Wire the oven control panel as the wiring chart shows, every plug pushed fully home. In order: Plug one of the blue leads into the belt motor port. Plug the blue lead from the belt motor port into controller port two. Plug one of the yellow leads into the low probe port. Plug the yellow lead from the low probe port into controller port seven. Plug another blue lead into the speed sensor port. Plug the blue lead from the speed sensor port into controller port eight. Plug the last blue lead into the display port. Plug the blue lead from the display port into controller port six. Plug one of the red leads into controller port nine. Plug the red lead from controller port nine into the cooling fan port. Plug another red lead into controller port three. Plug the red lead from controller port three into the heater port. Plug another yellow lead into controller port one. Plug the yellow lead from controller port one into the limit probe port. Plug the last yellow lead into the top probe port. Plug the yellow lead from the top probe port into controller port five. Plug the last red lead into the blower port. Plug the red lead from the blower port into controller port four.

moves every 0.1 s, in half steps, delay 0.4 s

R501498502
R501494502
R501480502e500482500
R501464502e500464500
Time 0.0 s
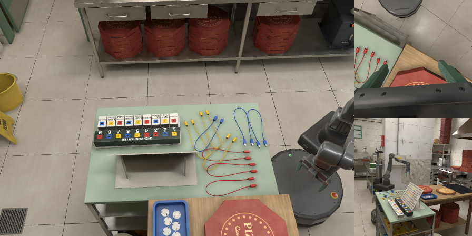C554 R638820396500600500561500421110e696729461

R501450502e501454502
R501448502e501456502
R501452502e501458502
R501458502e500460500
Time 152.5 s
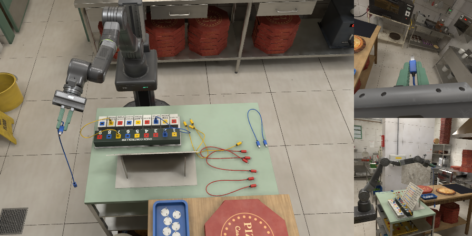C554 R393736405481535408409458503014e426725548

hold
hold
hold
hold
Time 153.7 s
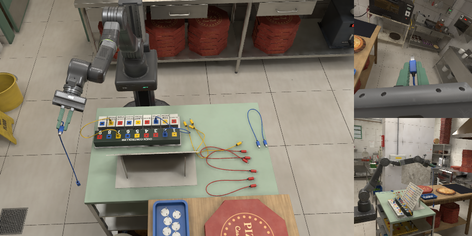C554 R393736405481535408409458503014e426725548

hold
hold
hold
hold
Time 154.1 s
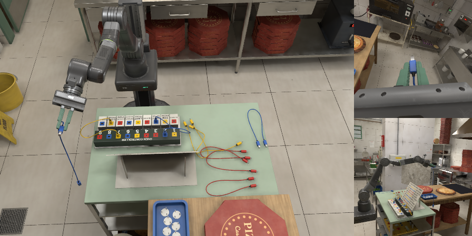C554 R393736405481535408409458503014e426725548

hold
hold
hold
hold
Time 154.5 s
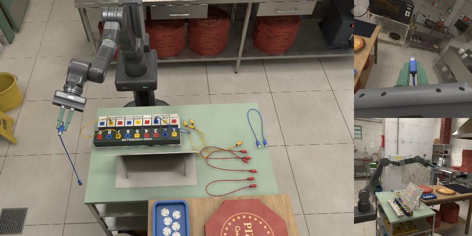C554 R393736405481535408409458503014e426725548

hold
hold
hold
hold
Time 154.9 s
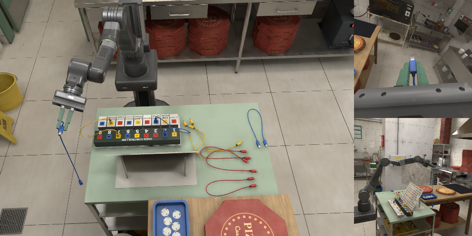C554 R393736405481535408409458503014e426725548

hold
hold
hold
hold
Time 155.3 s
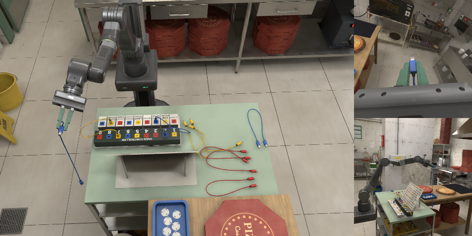C554 R393736405481535408409458503014e426725548

hold
hold
hold
hold
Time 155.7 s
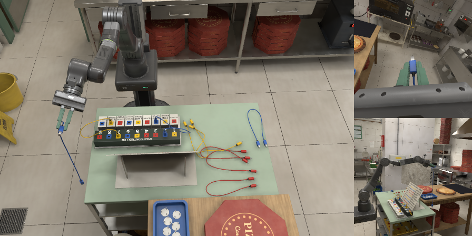C554 R393736405481535408409458503014e426725548

hold
hold
hold
R512498509500498500500
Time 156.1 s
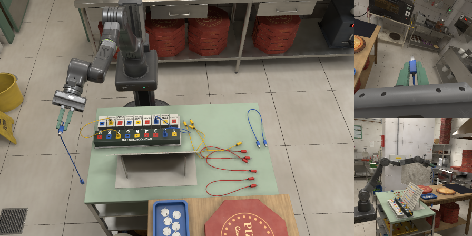C554 R393736405481535408409458503014e426725548

R523502517502496499500
R525522520507496501500
R521546516512498500500
R520558512513498499500
R521558513513496499500
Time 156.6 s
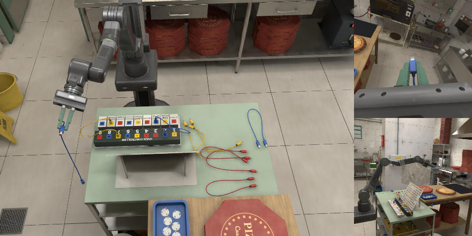C554 R395736406482535408409458502014e426725549

R523556517512496500500
R522556519512496500500
R521558516513498499500
R519554512513498499500
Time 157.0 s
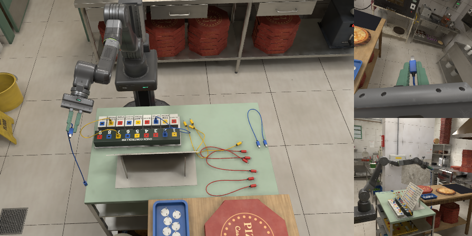C554 R400748409484544411409459496014e428723551

R519542512509498500500
R517526513506498499500
R515518514504498500500
R512518514505498502500
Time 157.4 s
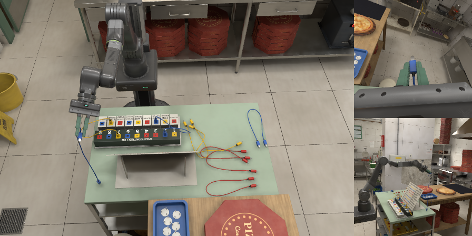C554 R404759411486551415409459491014e429723552

R508520514505498502500
R503518514504498500500
R502520515504500500500
R502522515504500500500
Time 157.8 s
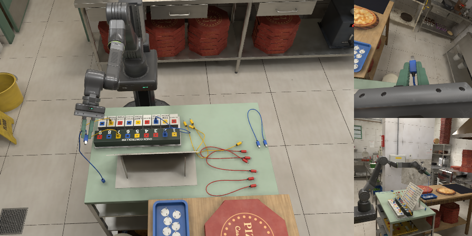C554 R408765414487555417409460488014e430723553

R503524514504500500500
R503526514507500501500
R503532521509500500500
R504536528509498500500
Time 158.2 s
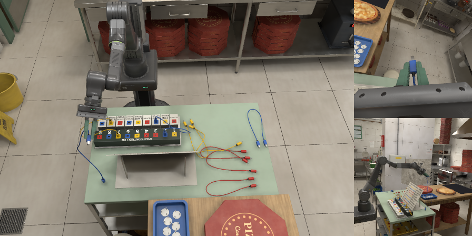C554 R408770416488558419409460486014e430722554

R503522521
R501506511503500501500
hold
hold
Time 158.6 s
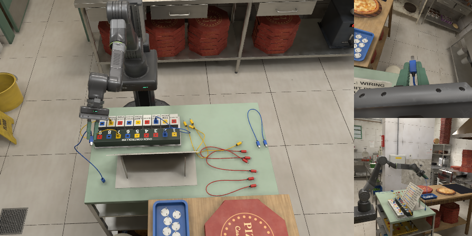C554 R409777420488562422409461483014e430722554

hold
hold
hold
hold
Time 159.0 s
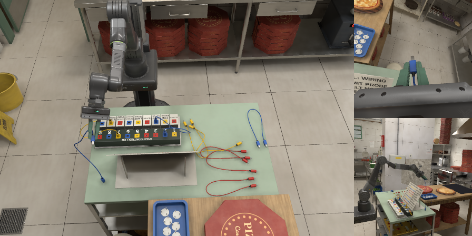C554 R409778421488563424409461482014e430721555

hold
hold
hold
hold
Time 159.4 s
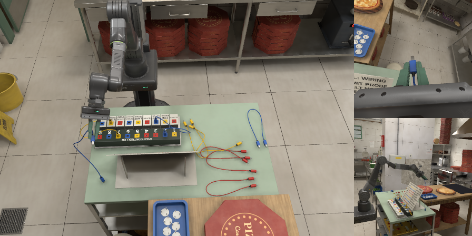C554 R409778421488563424409461482014e430721555

hold
hold
hold
hold
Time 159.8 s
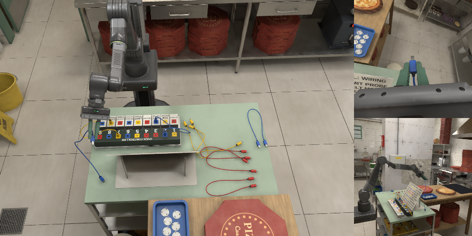C554 R409778421488563424409461482014e430721555

R498500505
R495504524503500501500
R488508544505502502500
R481516564515502506500
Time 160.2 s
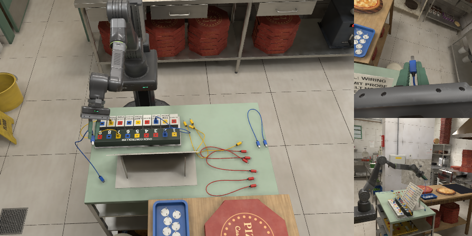C554 R409778421488563424409461482014e430721555

R474526577524502510500
R468534589529502516500
R464540603536502519500
R465546616540502521500
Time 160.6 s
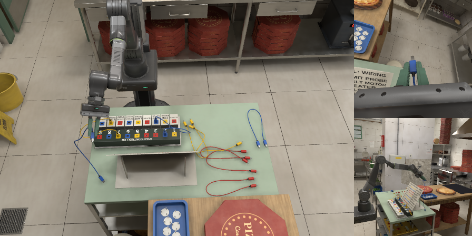C554 R408780427487566426410461482014e430720559

R468548622542498525500
R474552625543494526500
R484556626543490526500
R498560623540482526500
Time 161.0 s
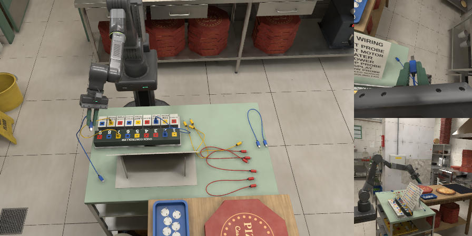C554 R401788447478579442414456473014e429716567

R512566615539476524500
R526574603539470524500
R540578587538464522500
R553580569535458521500
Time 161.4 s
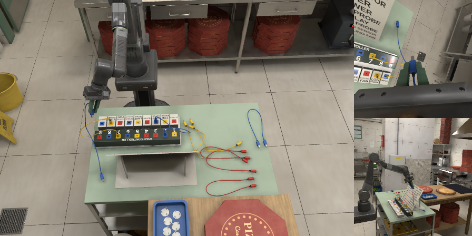C554 R397800474465587466425452454014e430714576

R559580556531454519500
R561584543529454516500
R564584535530454513500
R561586527529456511500
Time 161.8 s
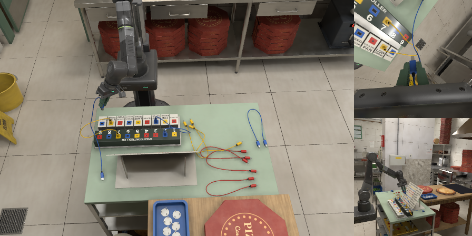C554 R403816494456588481448457426014e432712581

R556586521526462510500
R545586518526472509500
R536582514525480507500
R525574511520488507500
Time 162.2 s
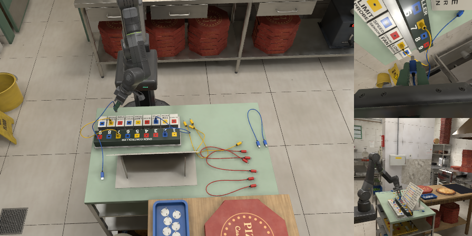C554 R417834502451586484482473405014e438715573

R517566509517494506500
R508554507514498504500
R502540503509498504500
R499522503
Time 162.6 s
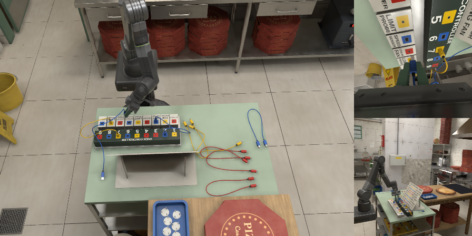C554 R426852506448585491503491400014e449722558

hold
hold
hold
hold
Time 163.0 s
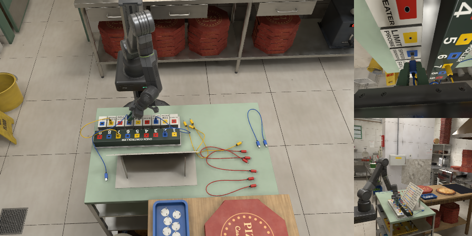C554 R428863506445583497505500400014e456730546

hold
hold
R498500501
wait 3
R497498502
R496500500500502500500
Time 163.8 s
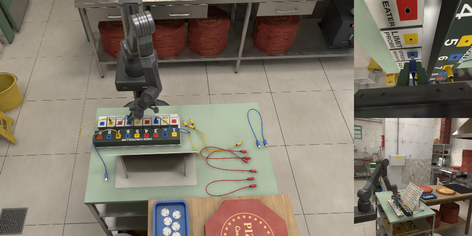C554 R428863507445583497505500400014e456731545

R496504500
R497506502
R497506502
R498506501
R498508501
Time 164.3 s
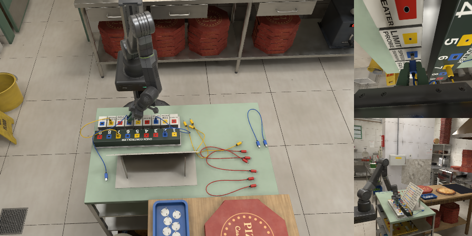C554 R427863506445583497504500400014e456731545

R499510503
R499512503
R500512500
R498514501
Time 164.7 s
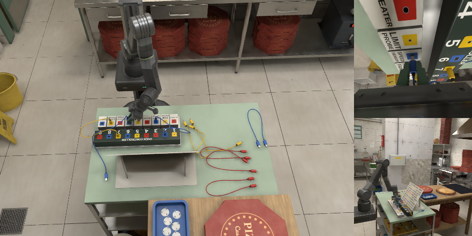C554 R427865506445583497504500400014e456732543

R498514501
R498516501
R498520501
R498518501
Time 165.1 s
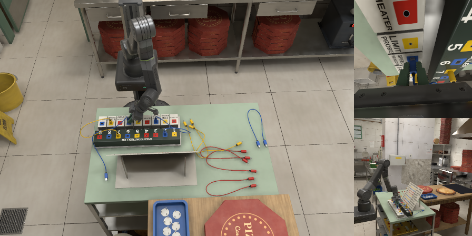C554 R427867506444583498504500400014e457734542

R498500501
hold
hold
hold
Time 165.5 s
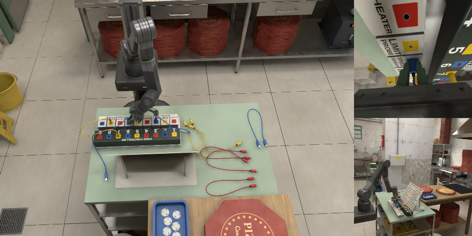C554 R427868506443582497504499400014e458735540

hold
hold
R498500501500500500511
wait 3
R503490501499498498513
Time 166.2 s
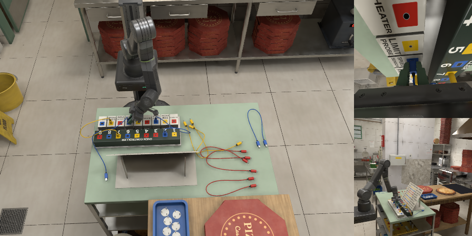C554 R427868506445583497504500400014e457735540

R514470501494496497500
R523450501488494495500
R528432500484492493500
R526418497481492490500
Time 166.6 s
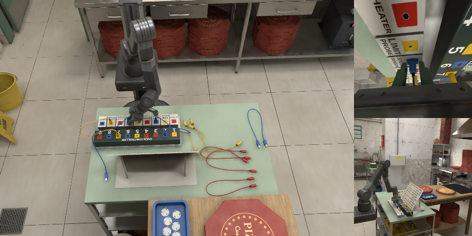C554 R427869506445583498504500400025e457735540

R523404496477494488500
R518392495478494485500
R509380495483494487500
R503374494488494486500
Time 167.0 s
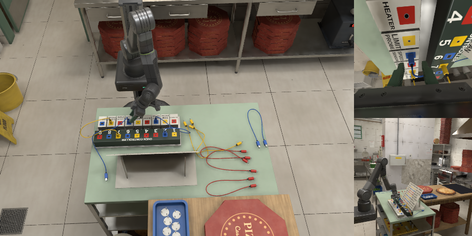C554 R431859506448585489508492401038e455727551

R497374490491496484500
R488376486494498481500
R479380480496500477500
R469388469496504472500
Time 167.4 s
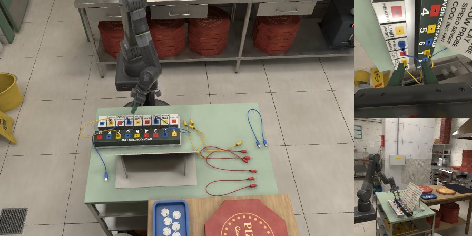C554 R435836505457586473512476404038e444715575

R455400457497508470500
R440420442497512467500
R426450427499512466500
R422482415501512465500
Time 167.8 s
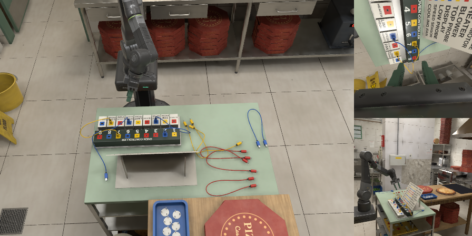C554 R433809502471590468509469405038e432710597

R426514411500510463500
R435540410498510460500
R448562412494508457500
R462578416491510455500
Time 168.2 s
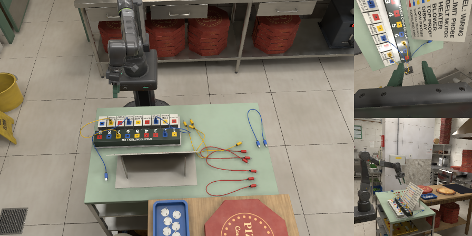C554 R421792490491594467494467406038e430710597

R475588422490514453500
R485594426488518454500
R493600431485524453500
R498602435486530455500
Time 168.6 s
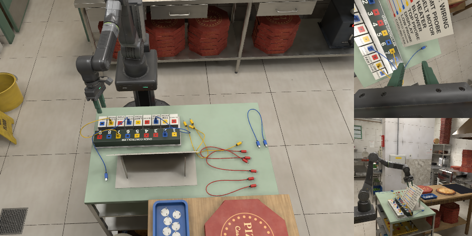C554 R407799471517592466478470407038e425714574

R499604436489536456500
R502604439492540458500
R503602445495542464500
R504594454498542469500
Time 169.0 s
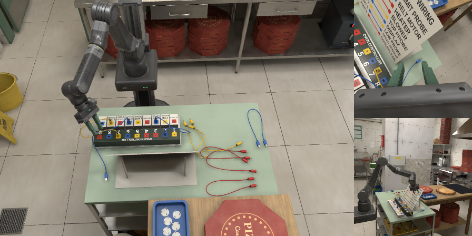C554 R402820454542578454456473414038e413724552

R506588462502536476500
R507582468504528482500
R509576474506514490500
R509566483
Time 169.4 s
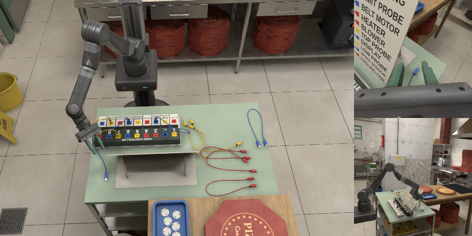C554 R401842440547561436428486432038e403738536

R507554489503498498500
R506542494503498498500
R503522498
hold
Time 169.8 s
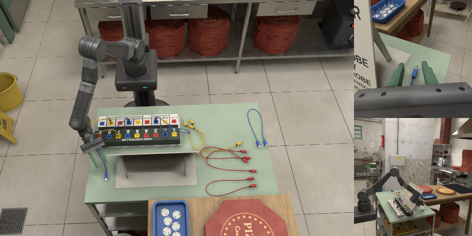C554 R401860432542556429415498448038e399750525

hold
hold
hold
R504498502
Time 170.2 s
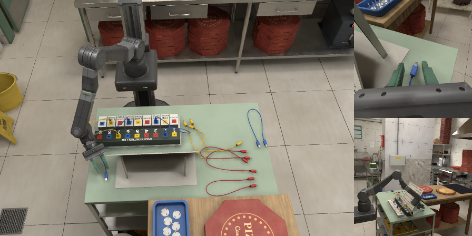C554 R402869430544557430415500447038e398757520

hold
R504498502
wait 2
R503510498
R506522494
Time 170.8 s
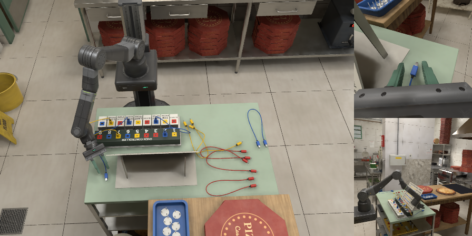C554 R402869430543557430415500447038e398757520

R507530492
R505530493
R503530498
R503526501
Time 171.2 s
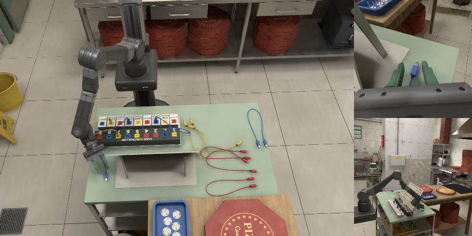C554 R403871430543557430415500447038e398758519

R501518502
R501510502
R501504502
hold
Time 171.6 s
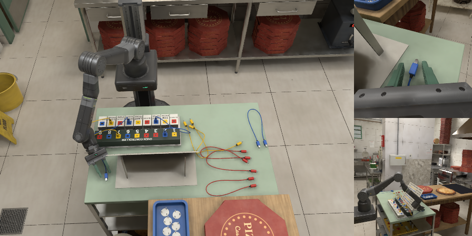C554 R403878428543557430415500447038e398763516

hold
R502498503501500502462
hold
hold
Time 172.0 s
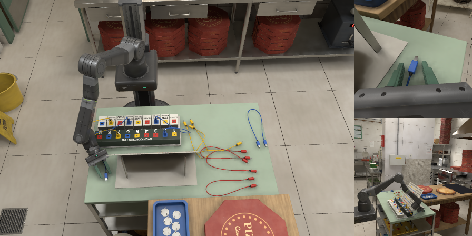C554 R403880428543557430415500447038e397765514

hold
hold
hold
hold
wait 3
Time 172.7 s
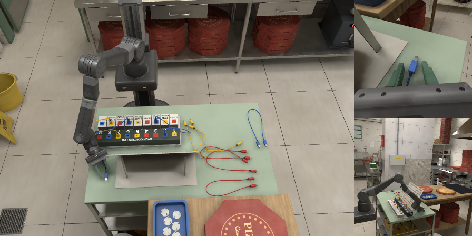C554 R403880428543558431415500447038e397765515

hold
hold
R502482499496496505500
R502466499493490511500
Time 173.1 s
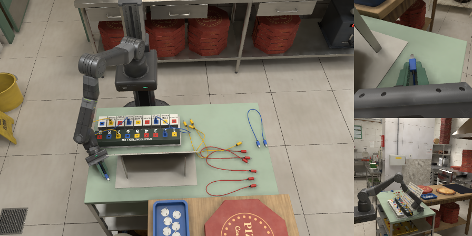C554 R403880428543558431415500447014e397765515

R500458500490482519500
R500458500487476526500
R502452499484470532500
R502446496481464536500
R502442496480460541500
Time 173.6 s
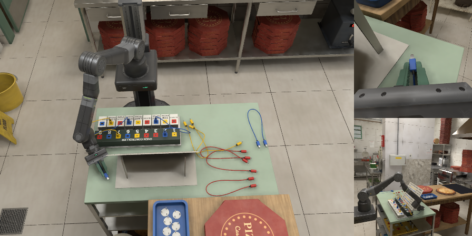C554 R403875428543558431419491442014e398761516

R500442496478460542500
R499438498476458543500
R497438499477458545500
R499438498477458545500
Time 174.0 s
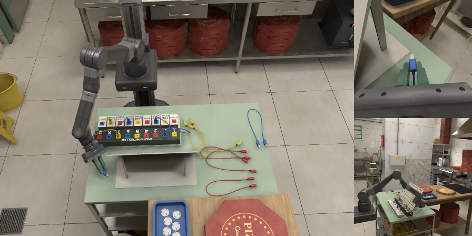C554 R403865427545560434439467428014e401757519

R500438500476458543500
R500438504478456542500
R498436508479456544500
R497436511479456544500
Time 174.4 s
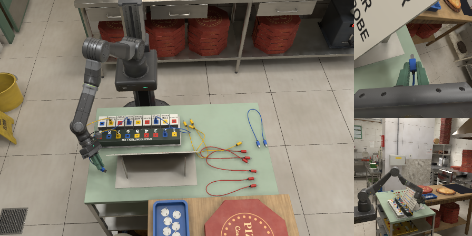C554 R402853426544565438478440423014e404749524

R497436515478456542500
R499438523478454542500
R500442532481454543500
R500446541482452542500
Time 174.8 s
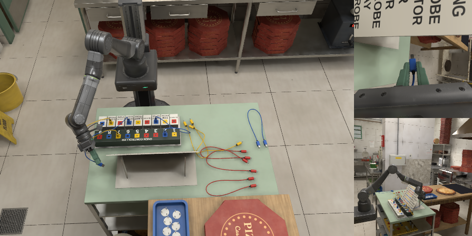C554 R402839427542569441524429434014e408742529

R500452553484450541500
R499460560485450538500
R502468568487448537500
R502478572488446536500
